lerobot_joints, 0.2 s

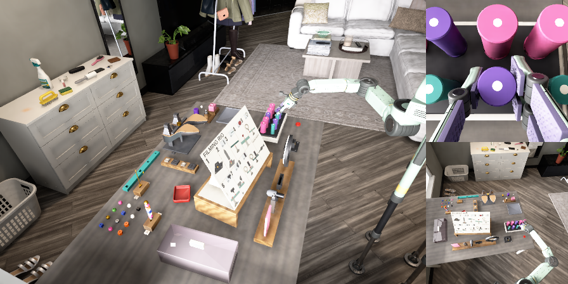R joints 51 92 -88 95 -102 63 27, 886 12 90, 50 18 -85, 34 -94 0, 30. Torso joints 611. Base. Camera 123 1363 1063, 56 -54 -62, -73 -68 -6
{"j1.pos": 50.8, "j2.pos": 92.2, "j3.pos": -88.1, "j4.pos": 94.8, "j5.pos": -102.0, "j6.pos": 62.7, "j7.pos": 27.3, "grip.pos": 25, "t1.pos": 611.1, "forward.pos": 0.0, "left.pos": 0.0, "turn_left.pos": 0.0}

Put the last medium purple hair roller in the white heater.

{"j1.pos": 50.2, "j2.pos": 92.1, "j3.pos": -88.3, "j4.pos": 94.3, "j5.pos": -101.6, "j6.pos": 62.9, "j7.pos": 27.1, "grip.pos": 18, "t1.pos": 611.1, "forward.pos": 0.1, "left.pos": 0.0, "turn_left.pos": 0.0}
